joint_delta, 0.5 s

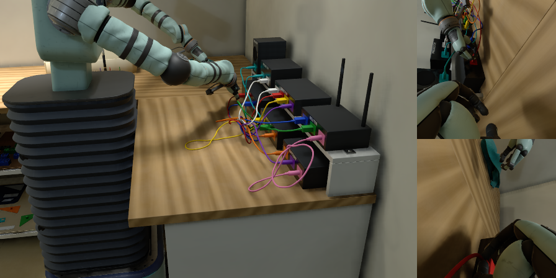R joints 61 12 -66 60 -134 26 145, 567 109 27, 49 12 -86, 13 97 21, 0, tips 14 28 89, 17 40 90, 6 38 52. L joints 41 84 -66 108 55 -17 -12, 482 343 73, 48 22 -85, -42 91 0, 8, tips 14 -25 90, 15 -54 92, 6 -37 62. Torso joints 266. Base. Camera 258 -1318 531, 12 90 -43, 99 -14 -2

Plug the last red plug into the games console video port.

R503501499497508498493500t502515493i502489492m500499501 L502499497498503501497499t500500500i500500500m500500499 B500500500
